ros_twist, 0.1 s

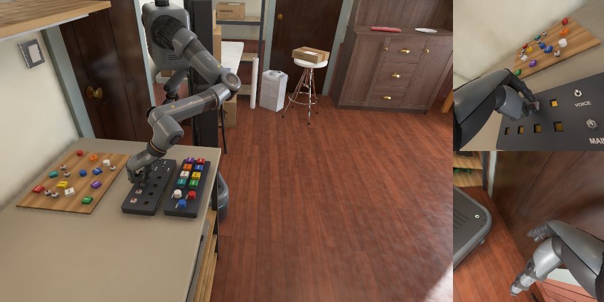R 28 -367 569, -25 1 -97, 97 0 -25, 96, tips 17 -13 122, 29 106 123, 6 107 125, -18 107 121. L 285 586 851, 5 0 -100, -99 14 -5, 0, tips 17 -36 124, 24 -58 125, 6 -44 75, -13 -40 67. Base. Camera 271 1337 1468, -30 -76 -58, -93 36 1

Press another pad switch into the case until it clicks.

right_twist: {linear: {x: 0.000, y: 0.000, z: 0.000}, angular: {x: 0.00, y: 0.00, z: 0.00}}
right_gripper: {position: 0.096}
right_thumb: {thumb_x: 0.000, thumb_y: 0.000, thumb_z: 0.000}
right_index: {index_x: 0.000, index_y: 0.000, index_z: 0.000}
right_middle: {middle_x: 0.000, middle_y: 0.000, middle_z: 0.000}
right_ring: {ring_x: 0.000, ring_y: 0.000, ring_z: 0.000}
left_twist: {linear: {x: 0.000, y: 0.000, z: 0.000}, angular: {x: 0.00, y: 0.00, z: 0.00}}
left_gripper: {position: 0.000}
left_thumb: {thumb_x: 0.000, thumb_y: 0.000, thumb_z: 0.000}
left_index: {index_x: 0.000, index_y: 0.000, index_z: 0.000}
left_middle: {middle_x: 0.000, middle_y: 0.000, middle_z: 0.000}
left_ring: {ring_x: 0.000, ring_y: 0.000, ring_z: 0.000}
cmd_vel: {linear: {x: 0.000, y: 0.000}, angular: {z: 0.00}}
